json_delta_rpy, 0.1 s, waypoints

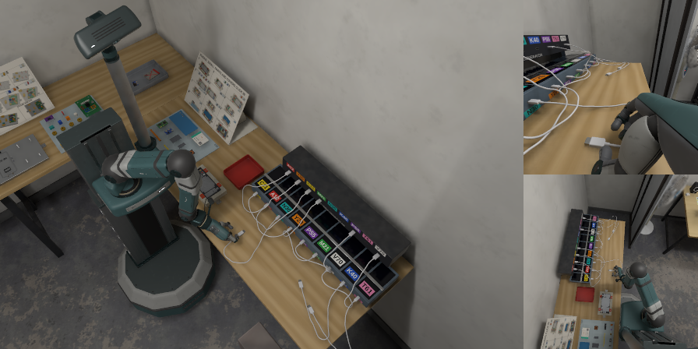R 421 267 28, 11 66 -75, 99 -17 0, 17, tips 17 24 106, 17 69 108, 6 44 74. Base. Camera 1188 -159 1703, -45 35 -82, 64 77 -3

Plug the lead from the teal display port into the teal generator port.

{"arm": {"position": {"x": 3.9, "y": 4.6, "z": -4.0}, "rotation": {"roll": 0.1, "pitch": 0.1, "yaw": 0.1}, "grip": 0.12, "thumb": {"thumb_x": 0.0, "thumb_y": 5.0, "thumb_z": -1.0}, "index": {"index_x": 1.0, "index_y": -5.0, "index_z": -2.0}, "middle": {"middle_x": 0.0, "middle_y": 0.0, "middle_z": -2.0}}, "base": {"forward": 1.1, "left": 0.0, "turn_left": 0.0}}
